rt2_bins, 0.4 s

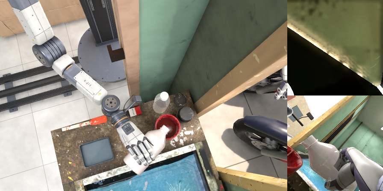R 726 12 164, 81 17 -56, 50 27 82, 74, tips 16 1 124, 20 89 125, 4 90 125, -13 92 122, -28 87 110. L 625 427 409, 0 0 -100, -100 0 0, 96, tips 15 12 123, 21 -106 124, 4 -106 125, -13 -107 122, -28 -104 102. Camera 716 -7 1092, -21 8 -97, 30 95 1

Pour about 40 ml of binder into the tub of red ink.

0 128 128 128 128 128 128 98 128 128 128 128 128 128 128 128 128 128 128 128 128 128 128 128 128 128 128 128 128 0 128 128 128 128 128 128 128 128 128 128 128 128 128 128 128
